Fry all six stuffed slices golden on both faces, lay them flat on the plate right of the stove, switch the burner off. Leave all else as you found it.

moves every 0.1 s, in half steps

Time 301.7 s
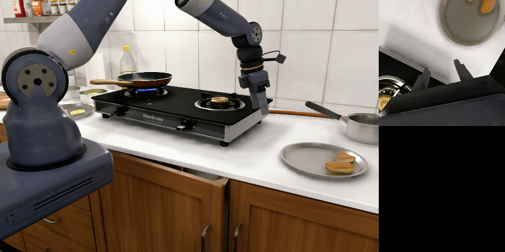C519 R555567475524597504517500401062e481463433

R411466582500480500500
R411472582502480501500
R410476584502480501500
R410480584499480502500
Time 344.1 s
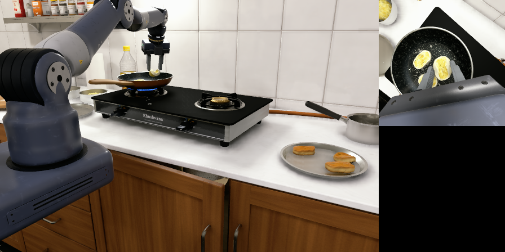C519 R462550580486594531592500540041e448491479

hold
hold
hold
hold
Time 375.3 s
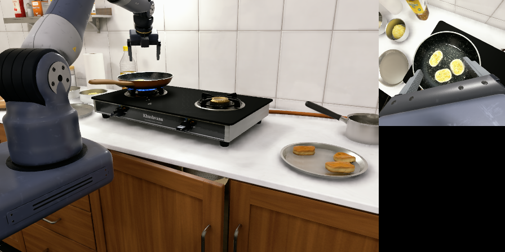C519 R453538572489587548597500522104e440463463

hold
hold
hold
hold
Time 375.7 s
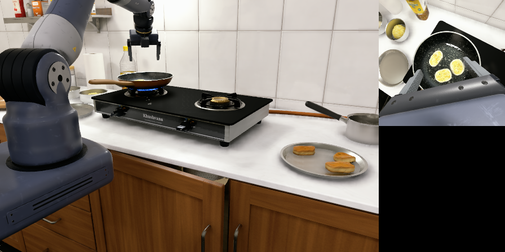C519 R453538572489587548597500522104e440463463

hold
hold
hold
hold
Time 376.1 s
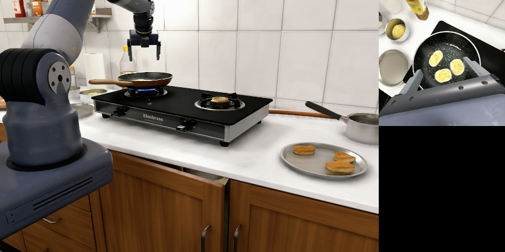C519 R453538572489587548597500522104e440463463

hold
hold
hold
hold
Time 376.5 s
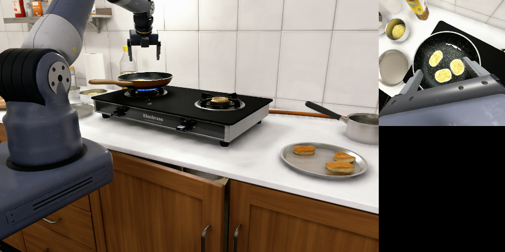C519 R453538572489587548597500522104e440463463

hold
hold
hold
hold
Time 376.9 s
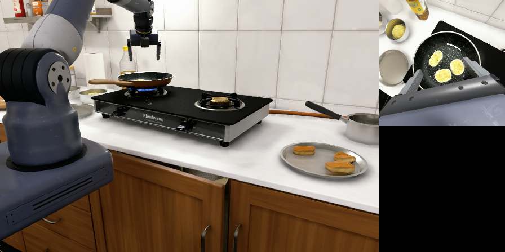C519 R453538572489587548597500522104e440463463

hold
hold
hold
hold
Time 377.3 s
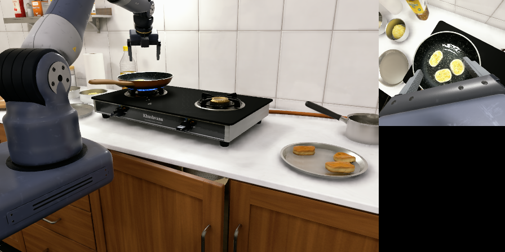C519 R453538572489587548597500522104e440463463

hold
hold
hold
hold
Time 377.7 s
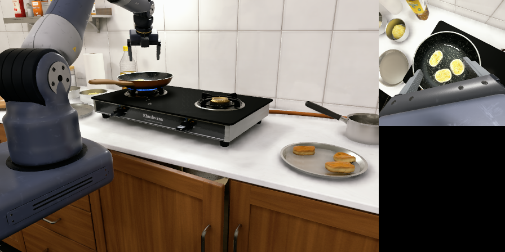C519 R453538572489587548597500522104e440463463

hold
hold
hold
hold
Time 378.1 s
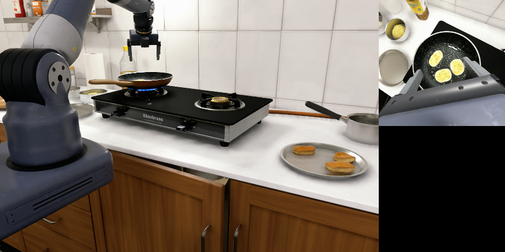C519 R453538572489587548597500522104e440463463

hold
hold
hold
hold
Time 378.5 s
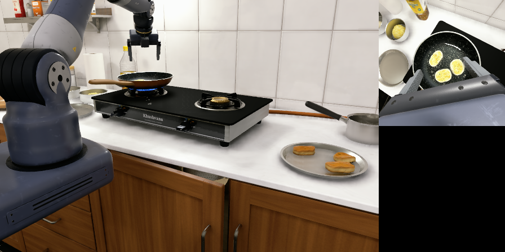C519 R453538572489587548597500522104e440463463

hold
hold
hold
hold
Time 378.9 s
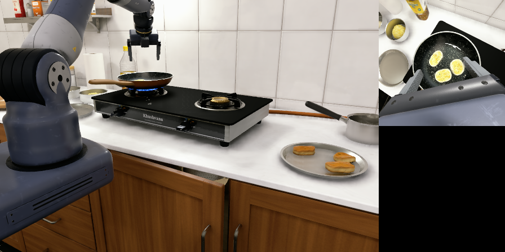C519 R453538572489587548597500522104e440463463

hold
hold
hold
hold
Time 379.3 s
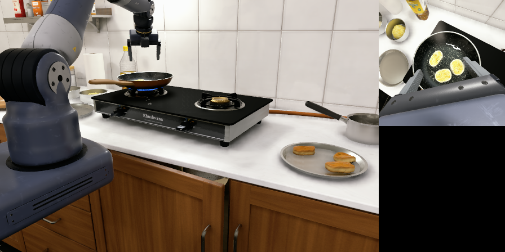C519 R453538572489587548597500522104e440463463

hold
hold
hold
hold
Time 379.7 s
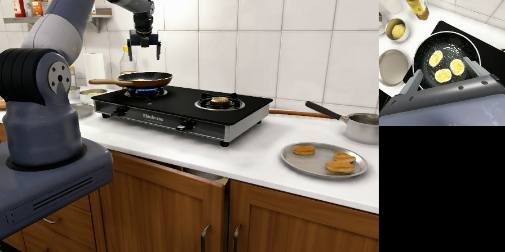C519 R453538572489587548597500522104e440463463

hold
hold
hold
hold
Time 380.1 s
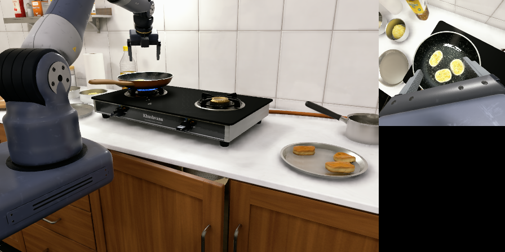C519 R453538572489587548597500522104e440463463

hold
hold
hold
hold
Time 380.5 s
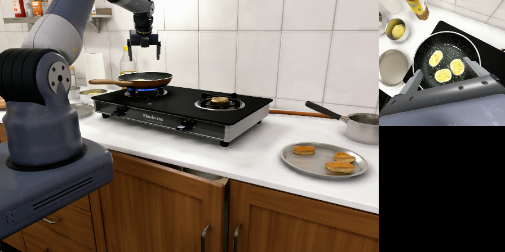C519 R453538572489587548597500522104e440463463

hold
hold
hold
hold
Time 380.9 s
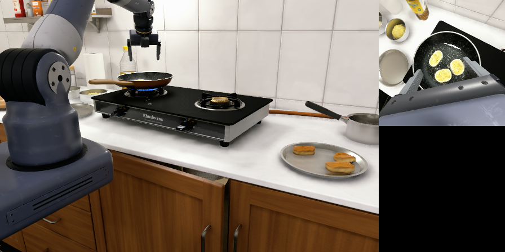C519 R453538572489587548597500522104e440463463

hold
hold
hold
hold
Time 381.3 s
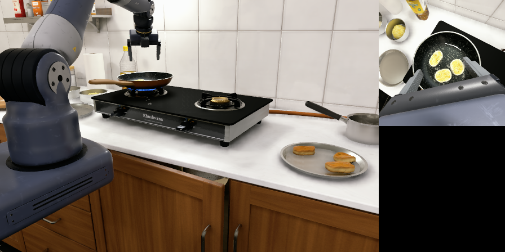C519 R453538572489587548597500522104e440463463

hold
hold
hold
hold
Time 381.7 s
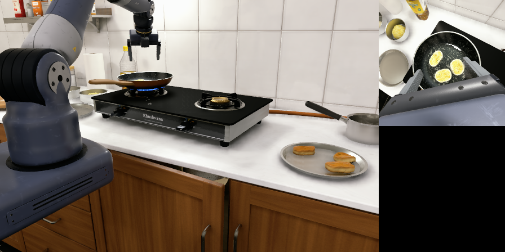C519 R453538572489587548597500522104e440463463

hold
hold
hold
hold
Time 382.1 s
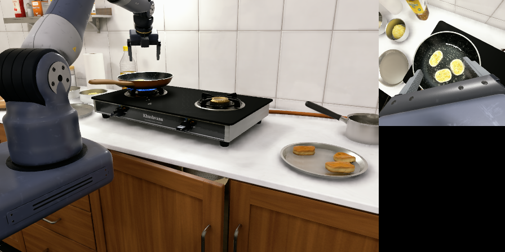C519 R453538572489587548597500522104e440463463

hold
hold
hold
hold
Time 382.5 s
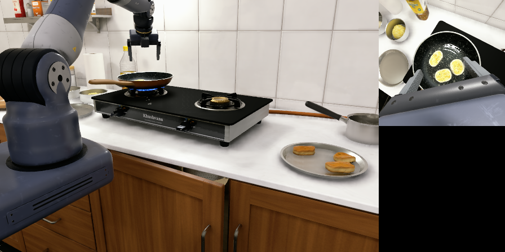C519 R453538572489587548597500522104e440463463

hold
hold
hold
hold
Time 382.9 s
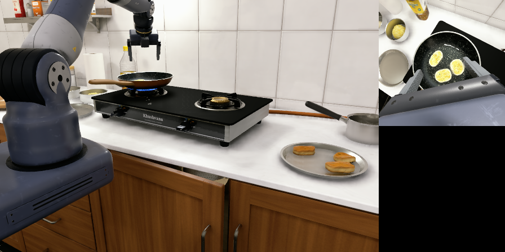C519 R453538572489587548597500522104e440463463

hold
hold
hold
hold
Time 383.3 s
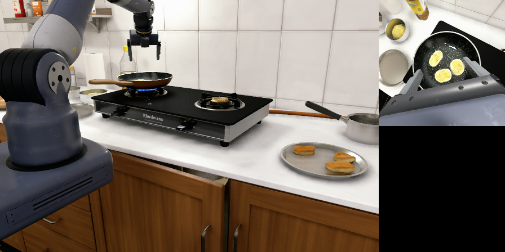C519 R453538572489587548597500522104e440463463

hold
hold
hold
hold
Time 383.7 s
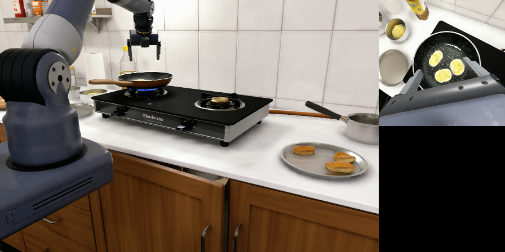C519 R453538572489587548597500522104e440463463

hold
hold
hold
hold
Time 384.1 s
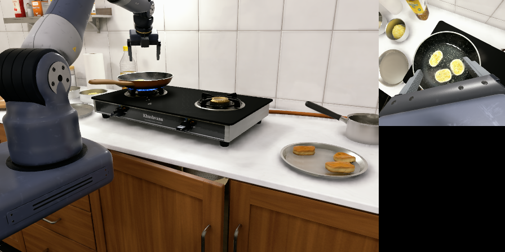C519 R453538572489587548597500522104e440463463

hold
hold
hold
hold
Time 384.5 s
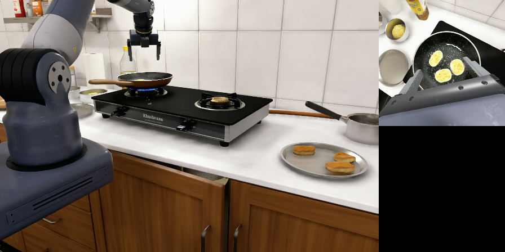C519 R453538572489587548597500522104e440463463

hold
hold
hold
hold
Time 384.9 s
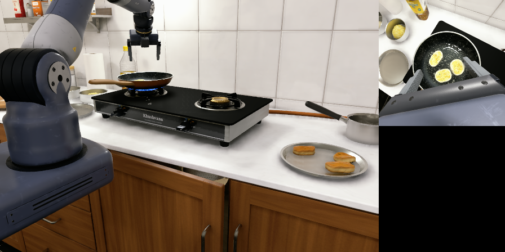C519 R453538572489587548597500522104e440463463

hold
hold
hold
hold
